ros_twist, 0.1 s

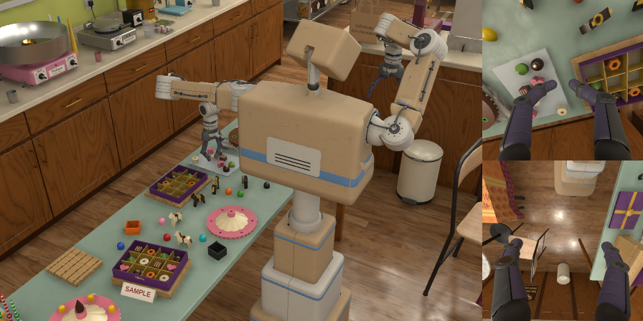R 385 -139 426, 0 0 -100, 0 100 0, 126, tips 0 -74 146, 0 74 147. L 148 514 102, 0 0 -100, -96 29 0, 18, tips 0 18 146, 0 -17 147. Base. Camera -1415 -617 1298, 71 45 -54, 52 -85 -3

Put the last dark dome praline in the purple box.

right_twist: {linear: {x: 0.000, y: 0.000, z: 0.000}, angular: {x: 0.00, y: 0.00, z: 0.00}}
right_gripper: {position: 0.126}
right_thumb: {thumb_x: 0.000, thumb_y: 0.000, thumb_z: 0.000}
right_index: {index_x: 0.000, index_y: 0.000, index_z: 0.000}
left_twist: {linear: {x: 0.130, y: -0.083, z: -0.050}, angular: {x: 0.00, y: 0.06, z: -0.96}}
left_gripper: {position: 0.018}
left_thumb: {thumb_x: 0.000, thumb_y: 0.000, thumb_z: 0.000}
left_index: {index_x: 0.000, index_y: 0.000, index_z: 0.000}
cmd_vel: {linear: {x: 0.000, y: 0.000}, angular: {z: 0.00}}
